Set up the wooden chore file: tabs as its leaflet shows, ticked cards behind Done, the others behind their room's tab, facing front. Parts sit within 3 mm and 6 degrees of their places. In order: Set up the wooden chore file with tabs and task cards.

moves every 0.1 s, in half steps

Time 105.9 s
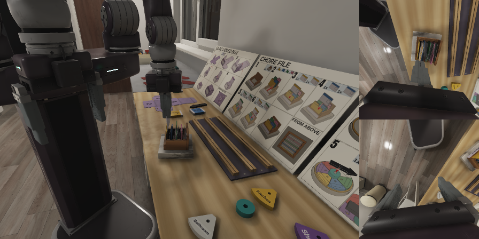C526 R449544330500600500562500579094e421425345 L489565385503600500600497493000e470442407

L498542501
L498540501
L500530500
L498518501
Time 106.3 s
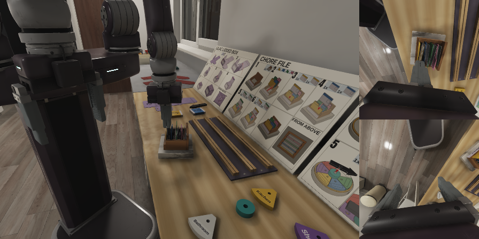C526 R449544330500600500562500579094e421425345 L489573385503600500600497493000e474448402

L498510501
hold
hold
L498500501
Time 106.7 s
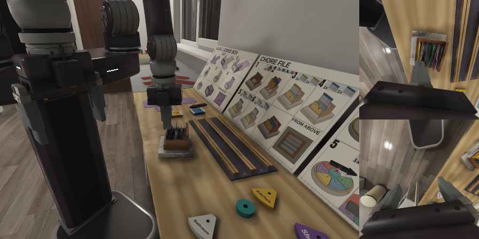C526 R449544330500600500562500579094e421425345 L489574385503600500600497493000e474449402

hold
hold
hold
L498498501500500500513
hold
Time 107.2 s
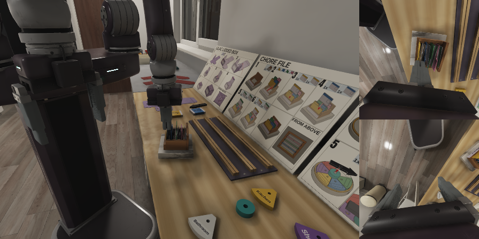C526 R449544330500600500562500579094e421425345 L488574385503600500600497493013e474449402

hold
hold
L498494501
L498486501
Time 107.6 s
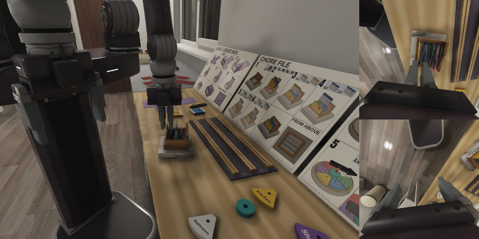C526 R449544330500600500562500579094e421425345 L488573385503600500600497493013e474449402

L498476501498500501540
L498464501498498501540
L500452500498496501540
L503440500501494502540
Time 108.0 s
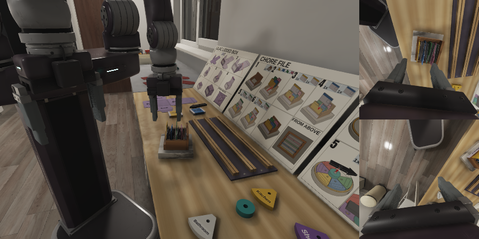C526 R449544330500600500562500579094e421425345 L489565385502600499600498495076e472443405

L507442499503494503532
L511452498500494503500
L516470494500494503500
L519486494
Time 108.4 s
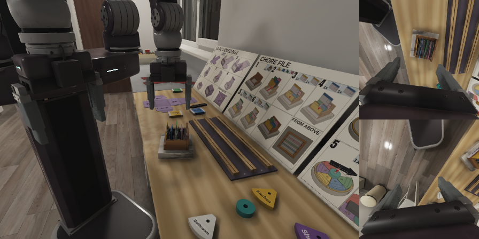C526 R449544330500600500562500579094e421425345 L492556384500600499600500499093e470437410

L517498496
L511502498
L504502499500498500500
hold
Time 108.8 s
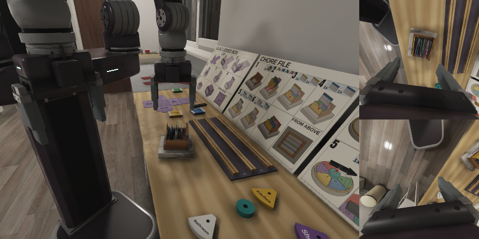C526 R449544330500600500562500579094e421425345 L494557384500600500600500500093e471438409

L498500501
L498500501
hold
hold
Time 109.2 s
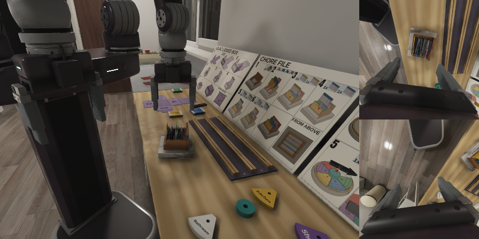C526 R449544330500600500562500579094e421425345 L494557384500600500600500500093e472438409

hold
hold
hold
hold
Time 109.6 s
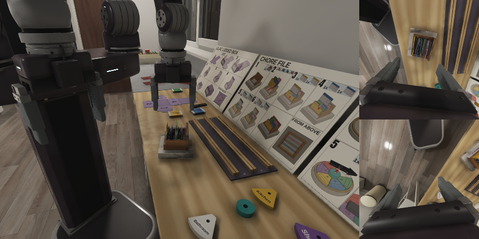C526 R449544330500600500562500579094e421425345 L494557384500600500600500500093e472438409

done
